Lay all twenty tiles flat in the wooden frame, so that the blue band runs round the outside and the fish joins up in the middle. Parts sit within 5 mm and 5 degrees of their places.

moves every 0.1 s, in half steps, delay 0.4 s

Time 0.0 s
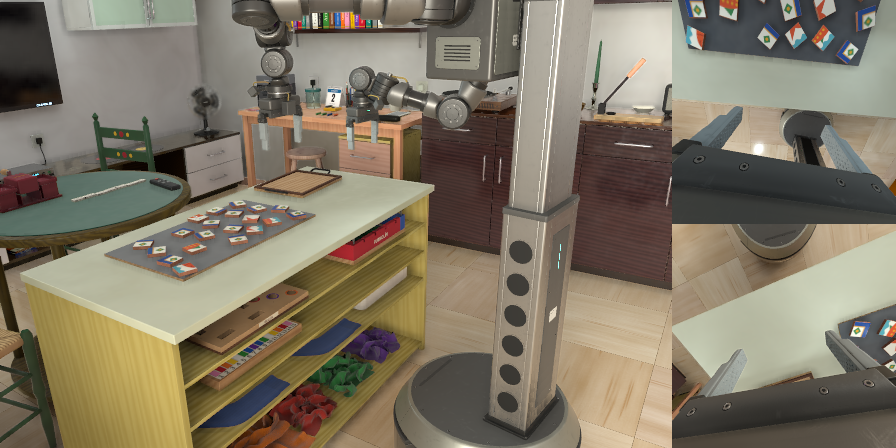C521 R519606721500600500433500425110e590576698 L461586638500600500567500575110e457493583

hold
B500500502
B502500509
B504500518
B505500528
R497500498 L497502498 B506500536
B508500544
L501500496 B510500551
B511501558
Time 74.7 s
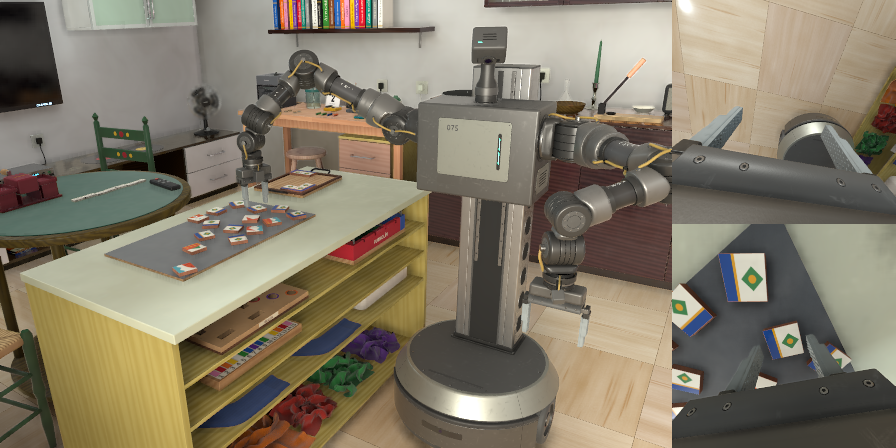C521 R427653715500600499580500560061e473545740 L617677533500600500417500556110e673584536

R500512500
R500506500
R500502500
hold
R500500500502500501460
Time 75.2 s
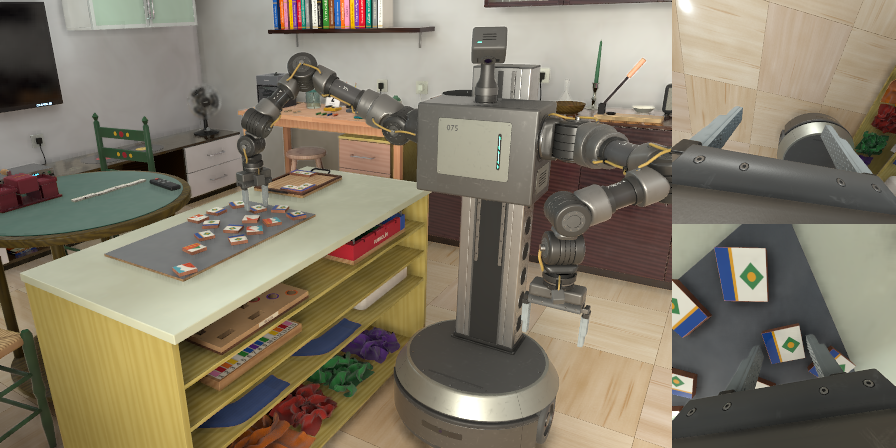C521 R427656715500600499578500562061e472547739 L617677533500600500417500556110e673584536

R500500500502500501460
R500498500500500500460
R500498500500500500460
R500500500500500500490
R500500500500500500490
R500500500500500500490
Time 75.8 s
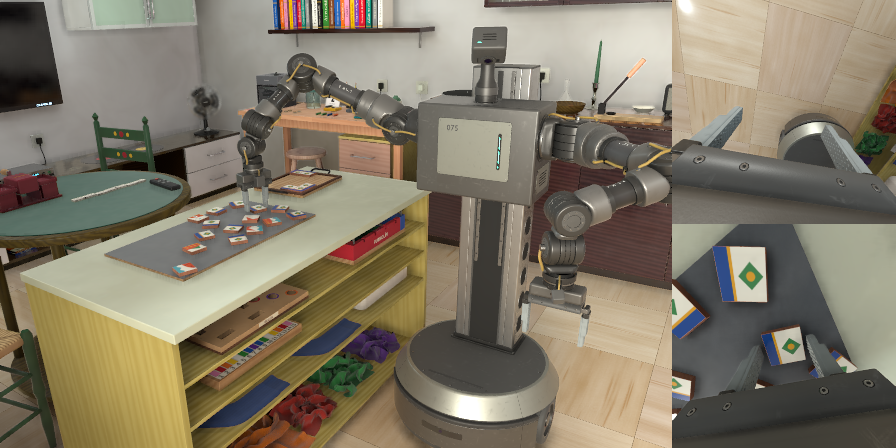C521 R427657715500600500578500562059e471548739 L617677533500600500417500556110e673584536

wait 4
R502486504
R503474510
R508468529500504500500
R513470551500510500500
R516474576500518500500
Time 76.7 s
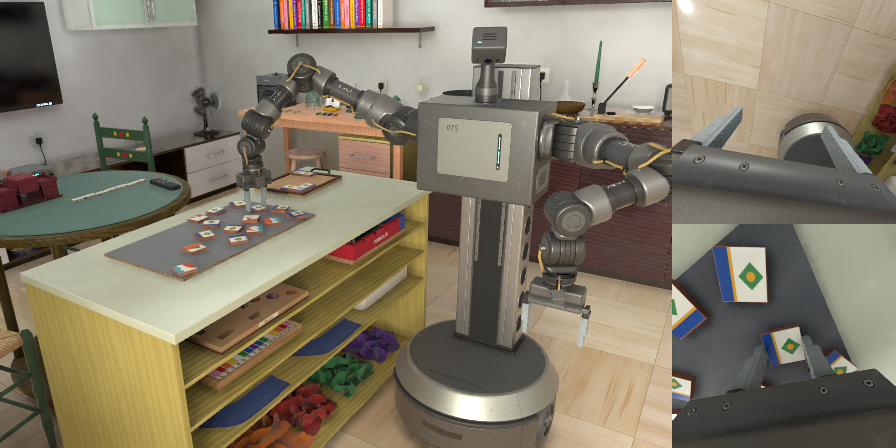C521 R427657715500600500578500562049e471548739 L617677533500600500417500556110e673584536

R521478593500524500500
R523484603500530500500
R524488605501534498500
R522490607501538498500
R522492607500538500500
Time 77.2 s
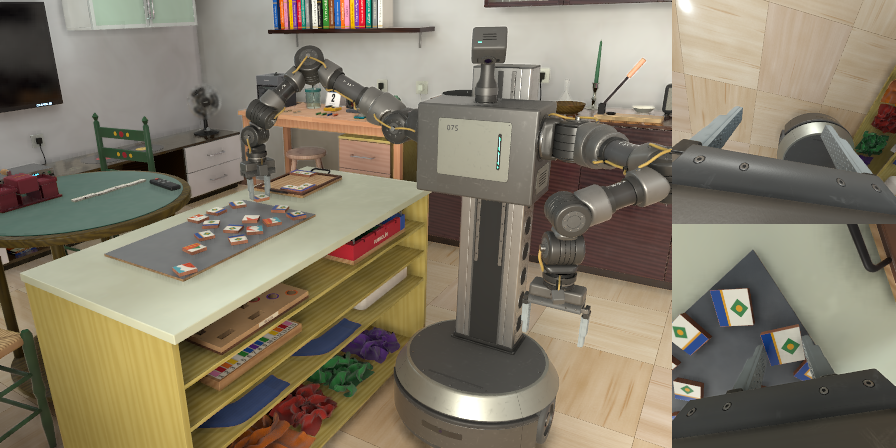C521 R430650728500600500584500555049e477542745 L617677533500600500417500556110e673584536

R524494608500538500500
R524496605500536500500
R522498607501538498500
R522498604501538498500
R522500604502536501500
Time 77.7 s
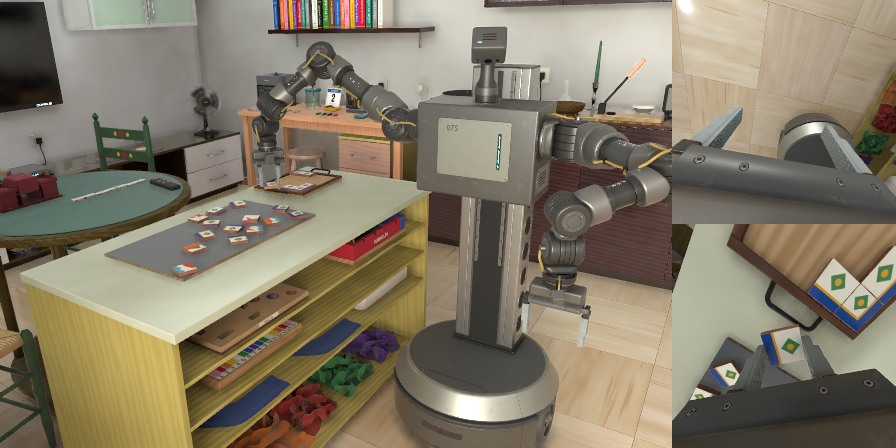C521 R436647755500600499597500525049e488539757 L617677533500600500417500556110e673584536

R522500607502536501500
R524502608500538500500
R524504605501538498500
R521508599501536498500
R520508595503536500500
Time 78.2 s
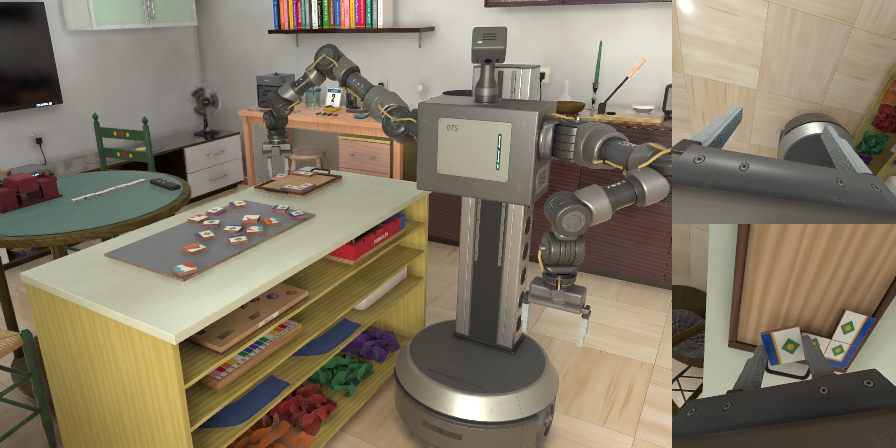C521 R442647783500600499600500492049e495542766 L617677533500600500417500556110e673584536

R518510580502534501500
R514512562500528500500
R509516540500520500500
R503518522503512500500
R501512508
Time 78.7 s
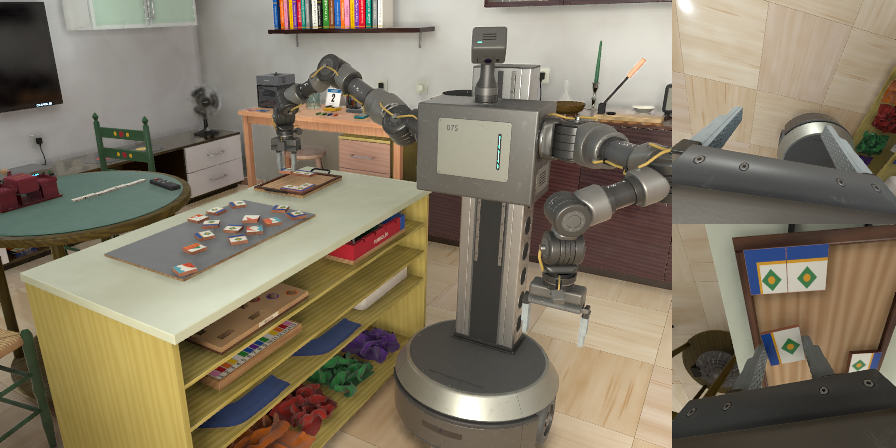C521 R447648809500600500591500459049e498550773 L617677533500600500417500556110e673584536

hold
hold
hold
hold
R500502500
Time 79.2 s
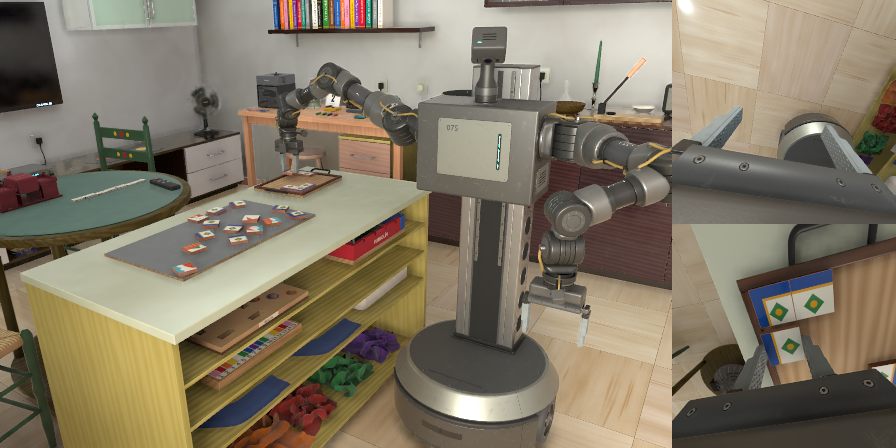C521 R449652817500600500585500448049e497557775 L617677533500600500417500556110e673584536

R502506501
R502510501
R500514500
R499514502
R499512504
R499506504
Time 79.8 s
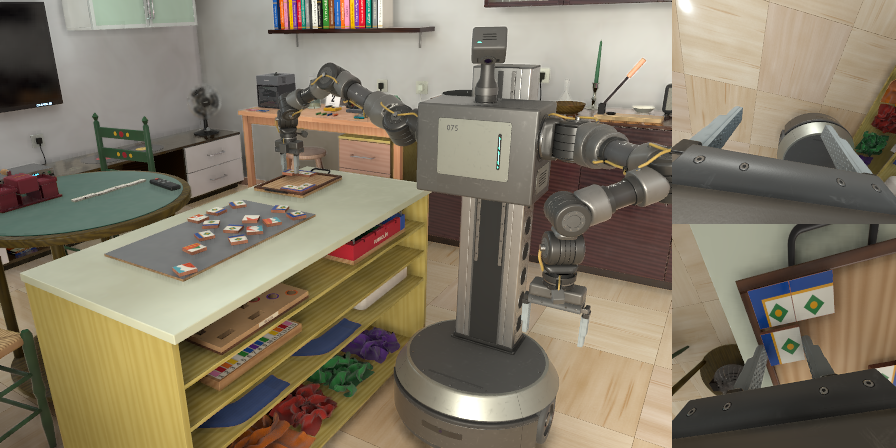C521 R449653817500600500585500448049e497558776 L617677533500600500417500556110e673584536

R500504503
hold
hold
hold
R499500502500500500512
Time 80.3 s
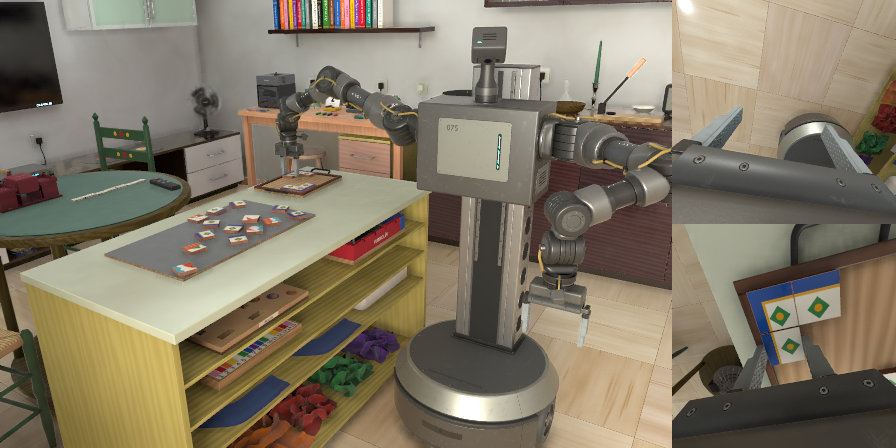C521 R449656818500600500585500448049e496560776 L617677533500600500417500556110e673584536

hold
hold
hold
hold
hold
R502488494
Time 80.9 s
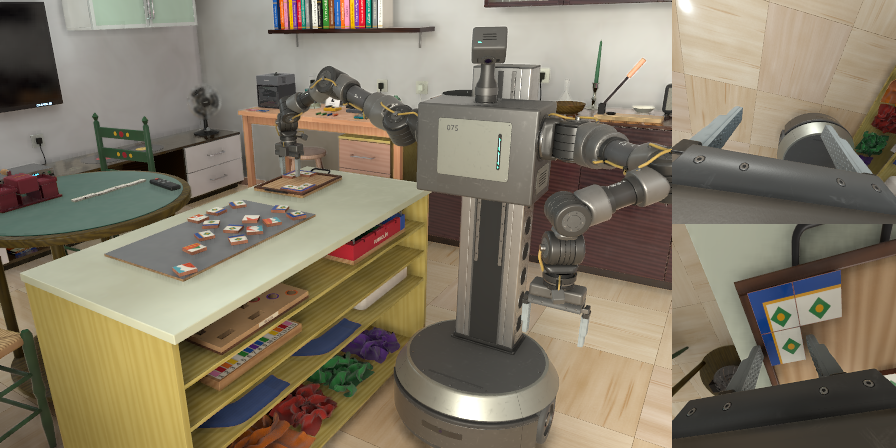C521 R449656818500600500585500448061e496560776 L617677533500600500417500556110e673584536

R503476487
R504470465500502500500
R507472439
R510476413500504500500
R511482399500506500500
R511486389497508500500e526454493
R513488387497508500500e522464492
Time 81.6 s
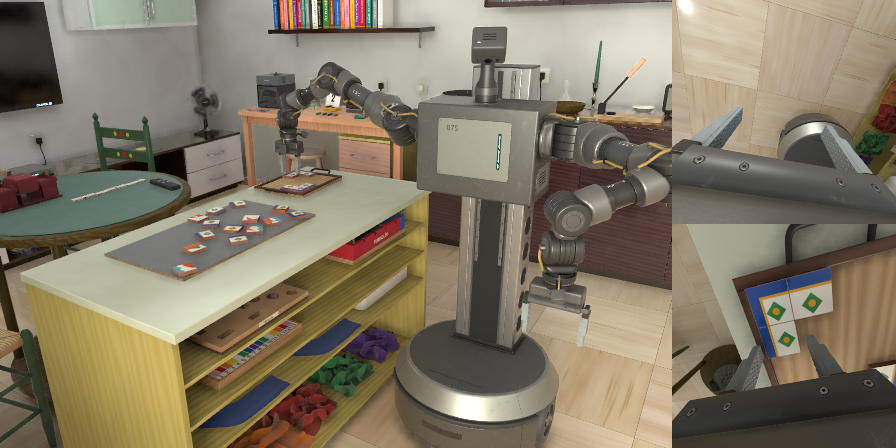C521 R449652815500600500585500448061e498556776 L617677533500600500417500556110e673584536

R514492386498512499500
R514494386498514499500
R513496387498516499500
R513498387500516500500
R513498387500518500500
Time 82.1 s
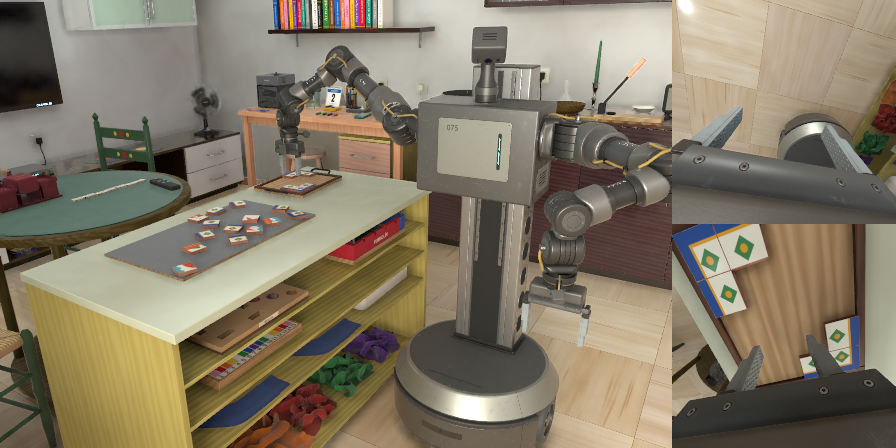C521 R452647789500600500582501443061e505543774 L617677533500600500417500556110e673584536

R512498385498518499500
R514500386498518499500
R513502387498518499500
R513504387497518500500
R511504386497518500500
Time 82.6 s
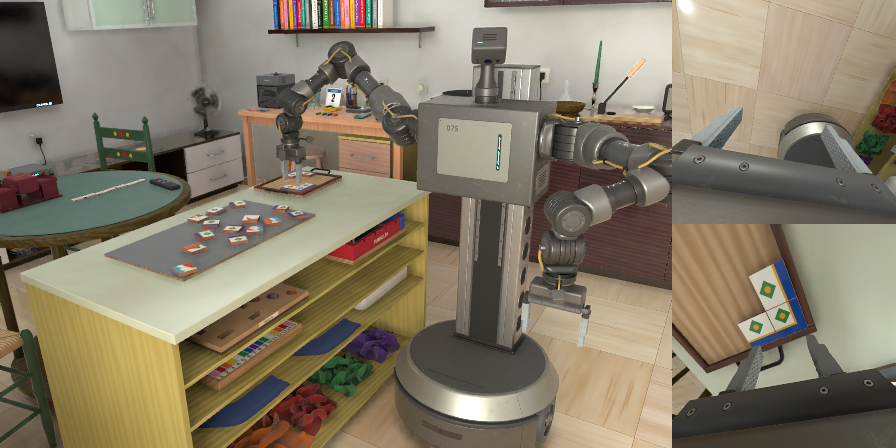C521 R456646759500600501573501432061e506541772 L617677533500600500417500556110e673585536

R514504386500516500500
R513506387500514500500
R512510392498512499500
R511512399498512499500
R510514413500510500500e438546456
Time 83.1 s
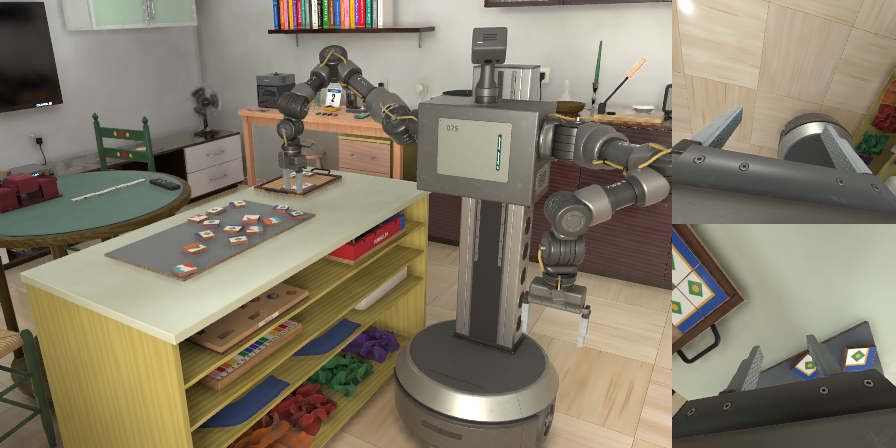C521 R459647730500600500561500421061e495544767 L617677533500600500417500556110e673585536

R506516431500506500500e450530453
R506518454498504499500e468520467
R503520474e481518482
R500512490e491514495
hold
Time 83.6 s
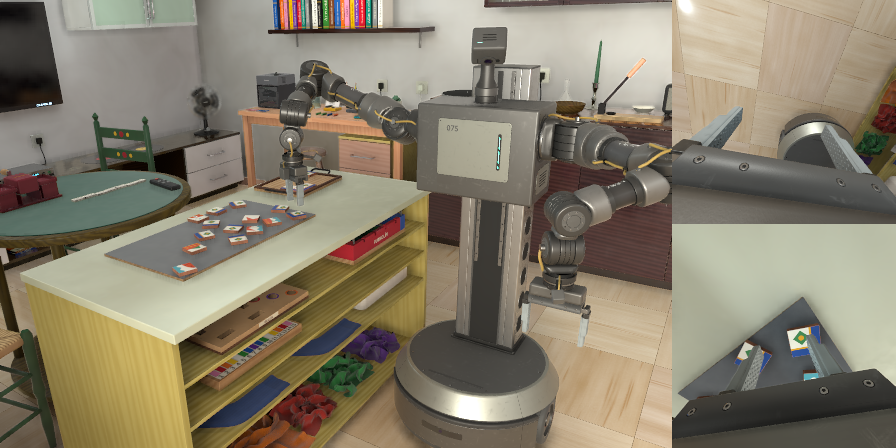C521 R462649703500600501552501415061e478555756 L617677533500600500417500556110e673585536

hold
hold
hold
R500508500
R498514499
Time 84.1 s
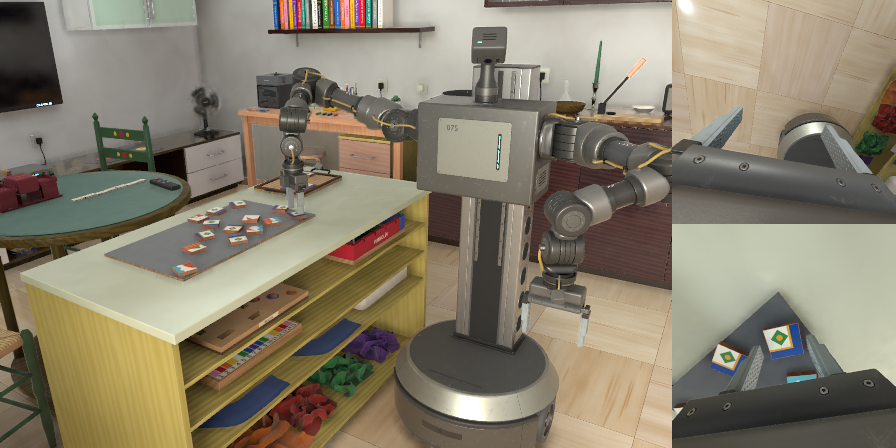C521 R463653696500600500550500414061e473559751 L617677533500600500417500556110e673584536

R498516499
R500516500
R500512500
R500506500
hold
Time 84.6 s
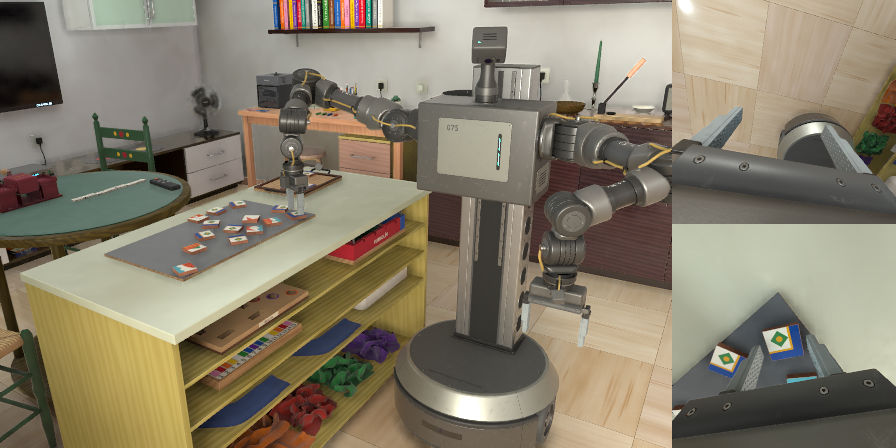C521 R463654696500600500550500414061e472560751 L617677533500600500417500556110e673584536

hold
R500500500500500500460
R500500500500500500460
R500500500500500500460
R500500500500500500460
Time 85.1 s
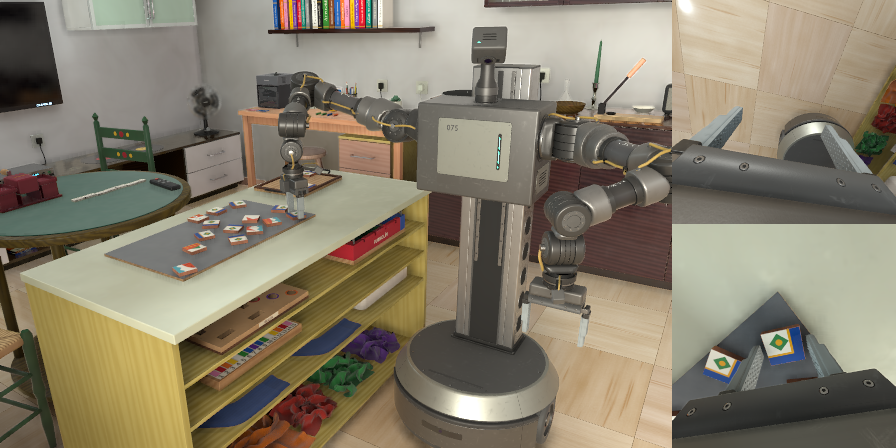C521 R463657696500600500550500414061e472562751 L617677533500600500417500556110e673584536

R500500500500500500490
R500500500500500500490
R500500500500500500490
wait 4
R502486504
R503474510
R507470523499490502500
R512474540500478500500
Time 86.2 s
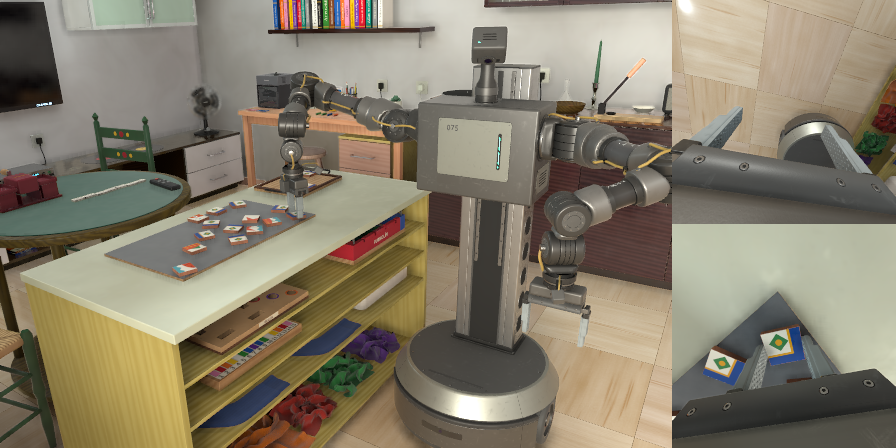C521 R462657696500600500550500414049e472562751 L617677533500600500417500556110e673584536

R512478558500468500500
R515482571500462500500
R519484579500460500500
R519486582500460500500
R519490582500462500500
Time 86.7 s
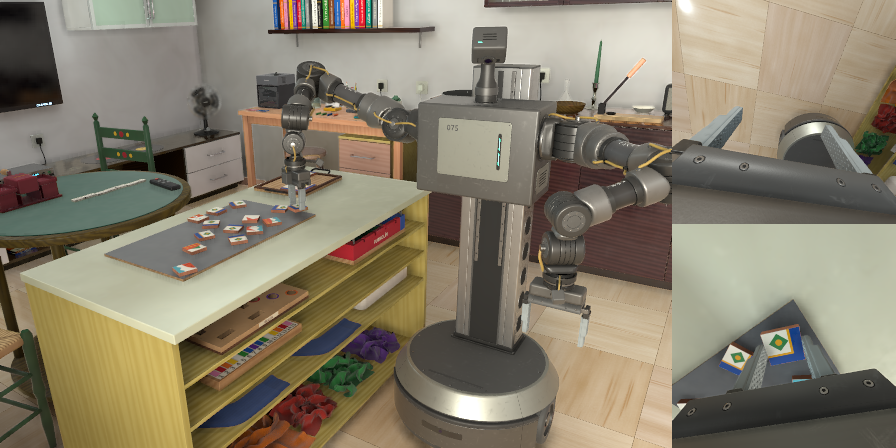C521 R464651702500600500559500419049e477555754 L617677533500600500417500556110e673584536

R518492583503460500500
R519494586503460500500
R520494585500460500500
R520494585500460500500
R519494586500460500500
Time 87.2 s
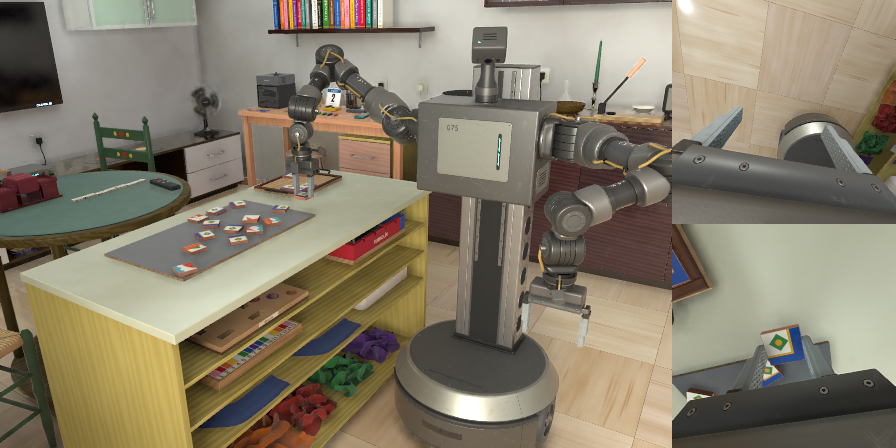C521 R469648723500600499583500445049e493542765 L617677533500600500417500556110e673584536

R519496586502460501500
R520498585502460501500
R518498583501458498500
R518498583501460498500
R520500585500460500500
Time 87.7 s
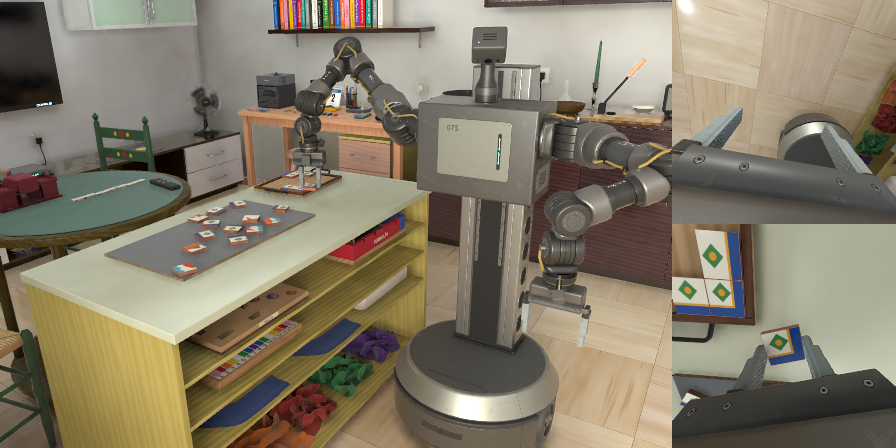C521 R474647745500600499598500478049e510537773 L617677533500600500417500556110e673584536

R520500585502460501500
R520500585502458501500
R518500583500460500500
R518502583500460500500
R519502586502460501500
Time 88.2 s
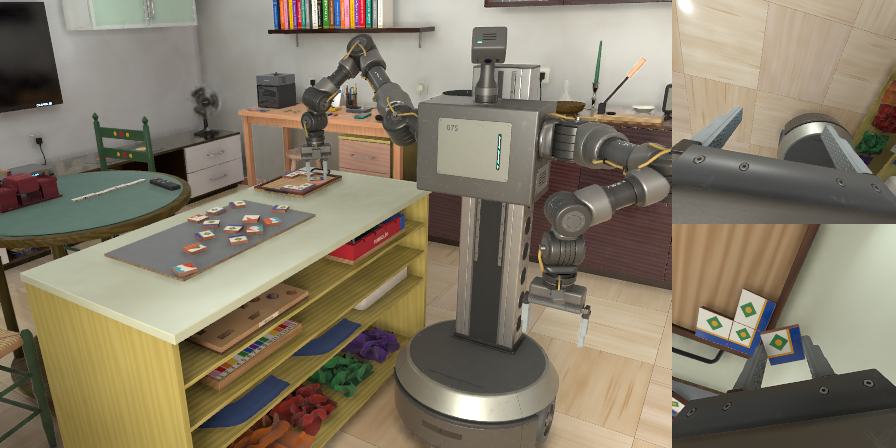C521 R478647767500600499599500514049e523536778 L617677533500600500417500556110e673584536

R518504583502460501500
R519506579500460500500
R517508572501460498500
R513508564501458498500
R510510551502458501500
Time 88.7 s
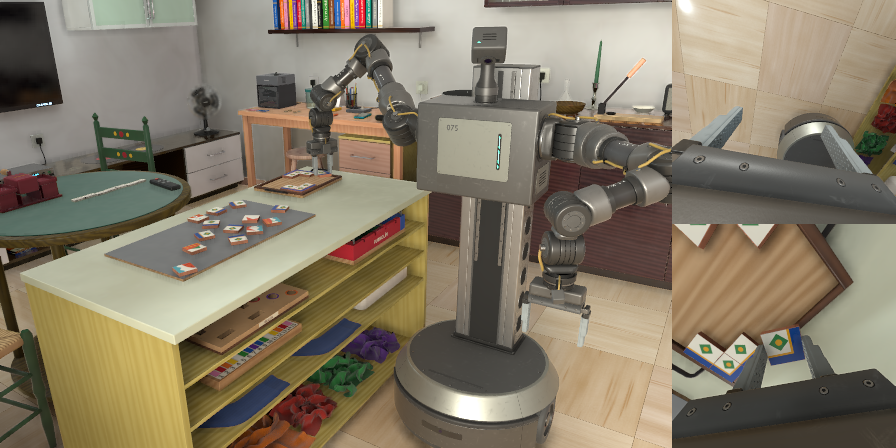C521 R483647789500600500588500548049e531536780 L617677533500600500417500556110e673584536

R510512539502462501500
R507514526500468500500
R503514512500476500500
R500510503500486500500
hold
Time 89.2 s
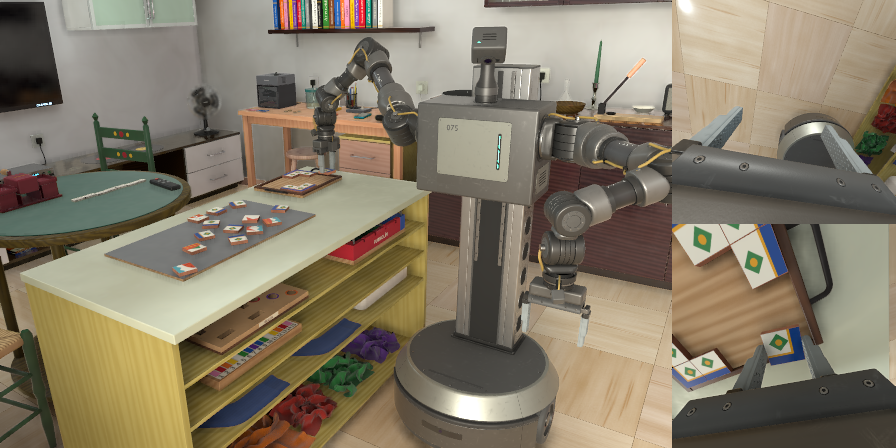C521 R487650806500600500564500577049e530538781 L617677533500600500417500556110e673584536

hold
hold
hold
R500502500
R500506500
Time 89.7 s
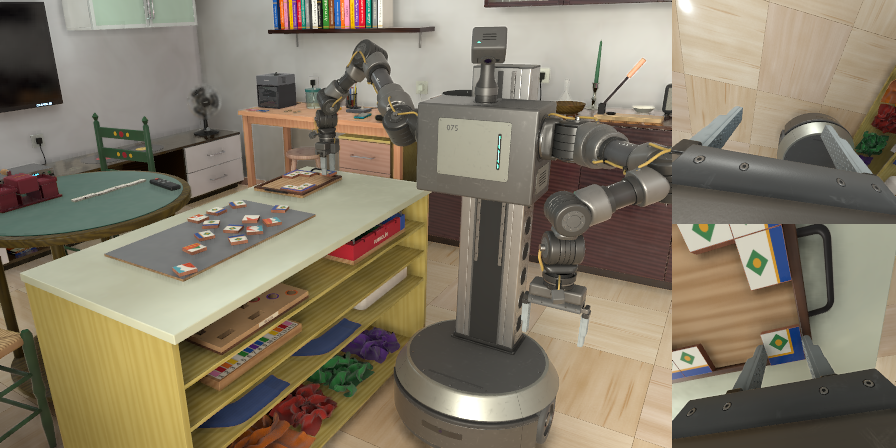C521 R488652808500600500552500585049e529540782 L617677533500600500417500556110e673584536

R500512500
R500514500
R504512501
R506510502
R504508501
Re506508505
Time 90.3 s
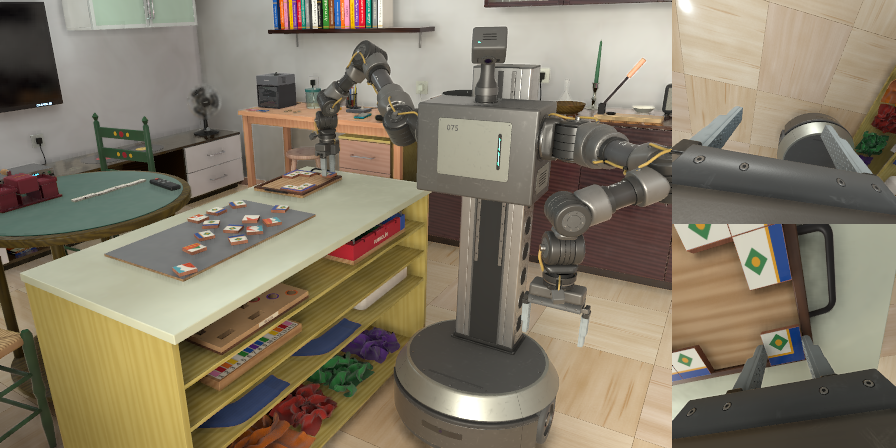C521 R488654808500600500552500585049e529540782 L617677533500600500417500556110e673584536

R503502500
hold
hold
hold
R503500500500500500512
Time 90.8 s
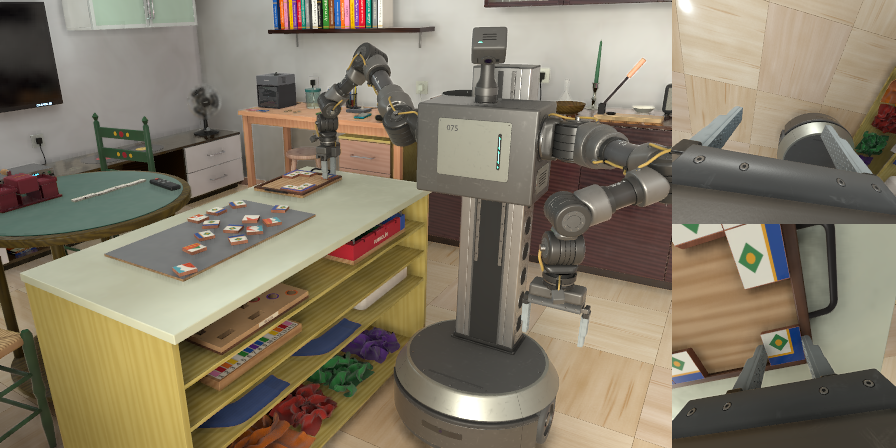C521 R488656809500600500552500585049e529542784 L617677533500600500417500556110e673584536

hold
hold
hold
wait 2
R497490498
R495478491
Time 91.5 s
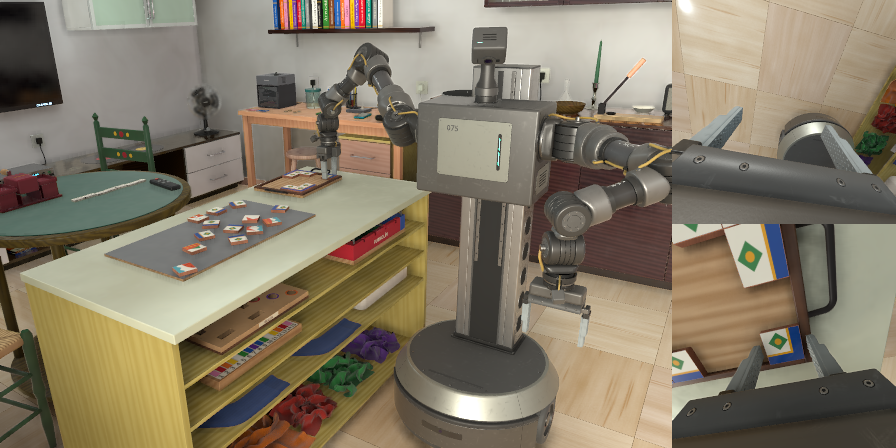C521 R489656809500600500552500585061e530543784 L617677533500600500417500556110e673585536

R488470473
R480470451500498500500
R470476428500496500500
R463482415500496500500
R458486405498494499500
R456488401498492499500
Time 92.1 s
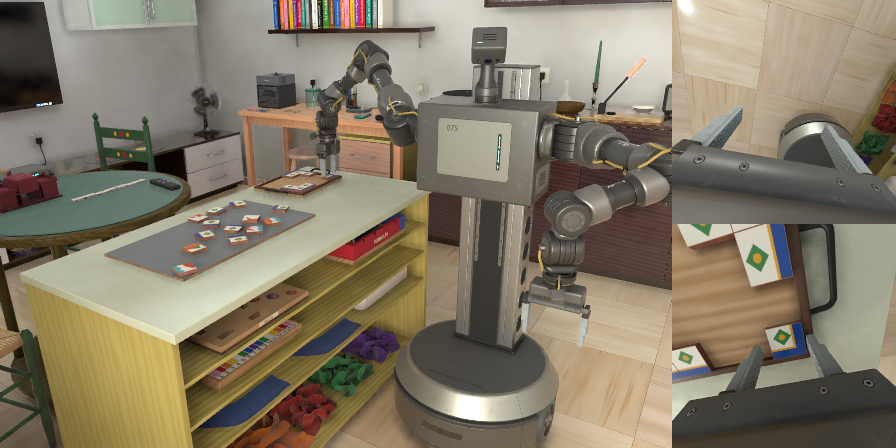C521 R488652806500600500552500585061e530540782 L617677533500600500417500556110e673585536

R457492400500490500500
R457494400500490500500
R459496401499488502500
R457498402499488502500
R457500402498486499500
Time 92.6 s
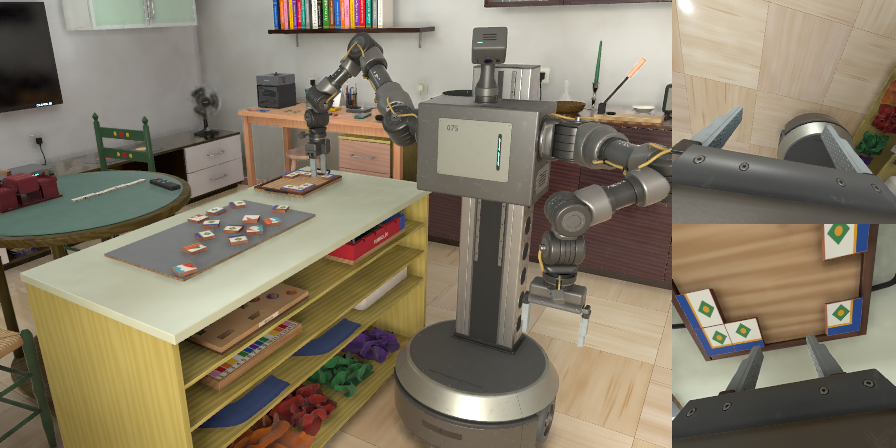C521 R478647784500600500548500588061e523533776 L617677533500600500417500556110e673585536

R456500401498486499500
R456502401500486500500
R457502402499488502500
R459504401499488502500
R457506402500488500500
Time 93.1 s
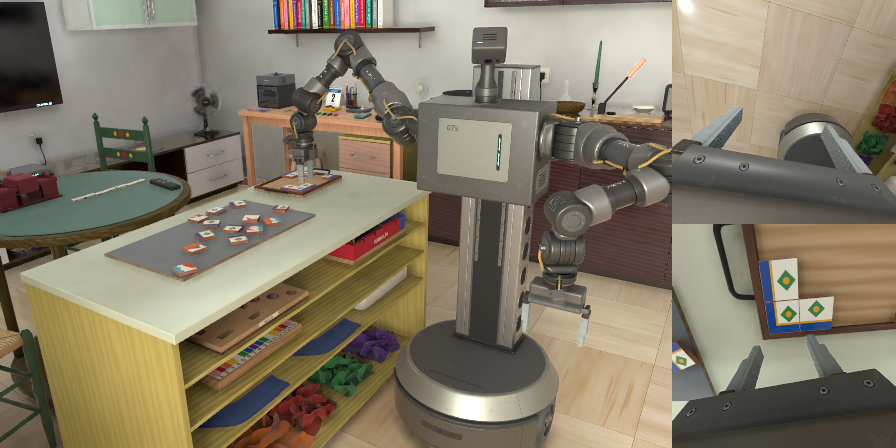C521 R467646758500600500538500592061e511532769 L617677533500600500417500556110e673585536

R458510405500490500500
R460512412498492499500
R467514428499494502500
R478516444499496502500
R486518463500496500500
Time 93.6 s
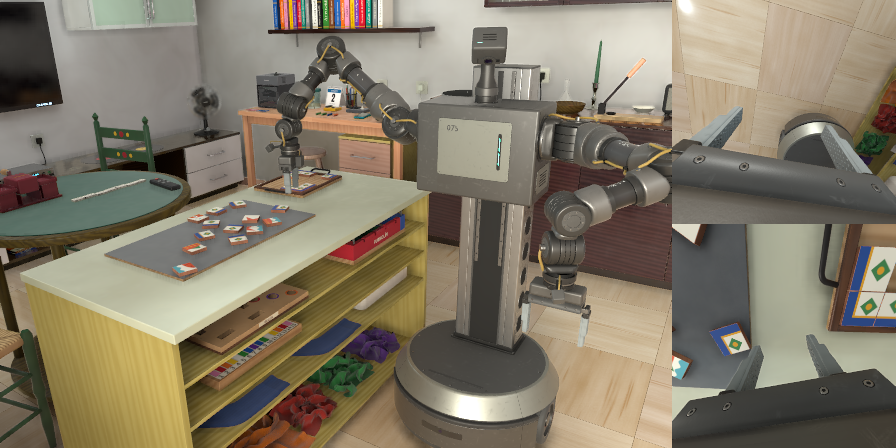C521 R456647733500600501527500596061e494536760 L617677533500600500417500556110e673585536

R492520481
R497514495
R498504499499500502500
hold
hold
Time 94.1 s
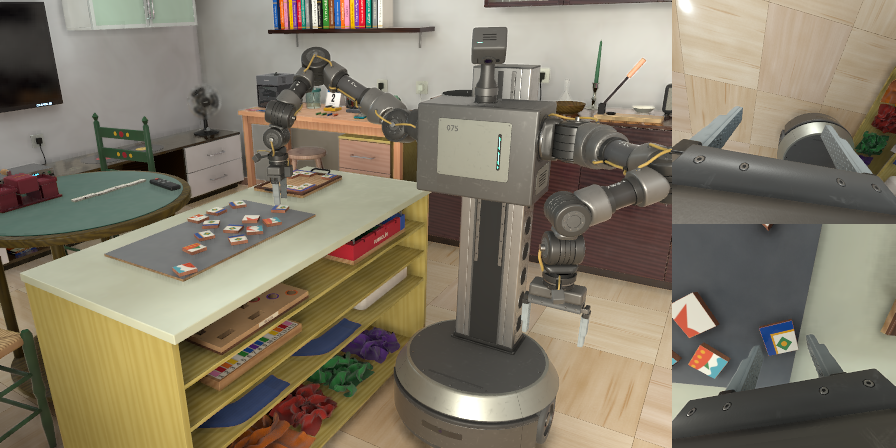C521 R448651715500600500522500598061e481544753 L617677533500600500417500556110e673585536

hold
R500508500
R500514500500498500500
R500518500
R500516500
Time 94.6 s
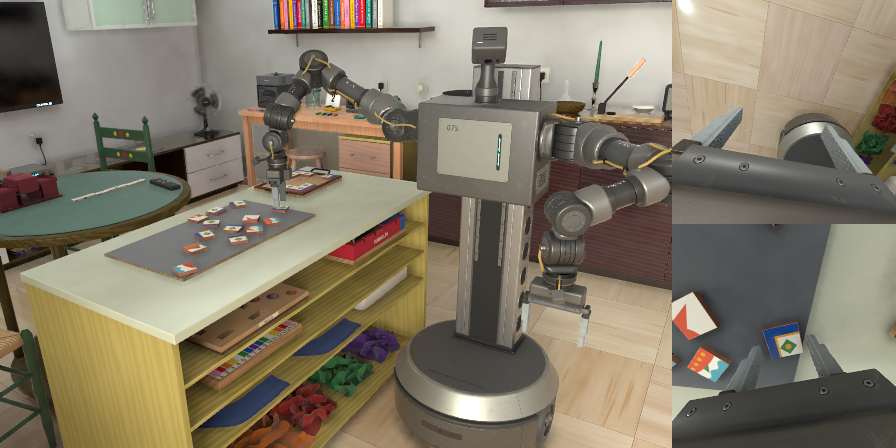C521 R448653714500600500522500598061e480546752 L617677533500600500417500556110e673585536

R502510501
R502506501
hold
hold
R500500500500500500460
